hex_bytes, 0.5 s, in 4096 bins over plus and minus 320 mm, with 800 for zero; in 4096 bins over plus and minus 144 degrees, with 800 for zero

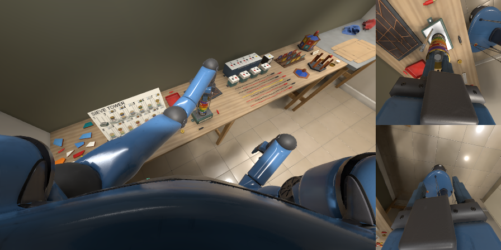R 429 741 200, 0 100 0, 73 0 -68, 69. L 111 619 541, 0 100 0, -19 0 -98, 21. Base. Camera 840, 0 87 48, 100 0 0

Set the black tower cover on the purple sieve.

80080080080080080044F7FD7FE7B1800800800C69800800800
